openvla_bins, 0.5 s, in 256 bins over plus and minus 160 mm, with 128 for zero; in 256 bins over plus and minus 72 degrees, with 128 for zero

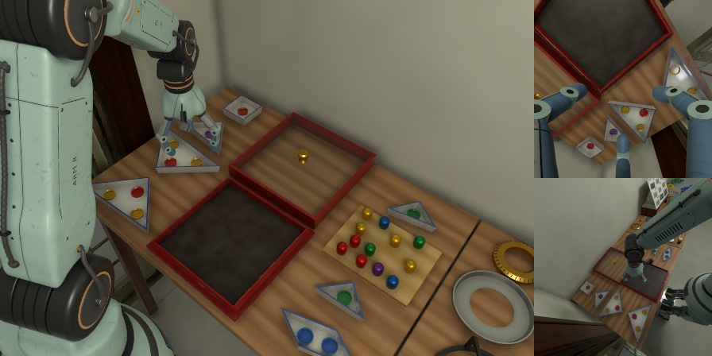R -173 -86 986, 1 67 74, -94 -25 24, 89, tips 0 -58 147, 43 25 147, -43 25 147. Base. Camera 920, -1 -66 -75

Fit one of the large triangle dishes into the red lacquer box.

58 66 185 128 113 110 88 128 142 128 116 121 128 140 121 128 128 128 128
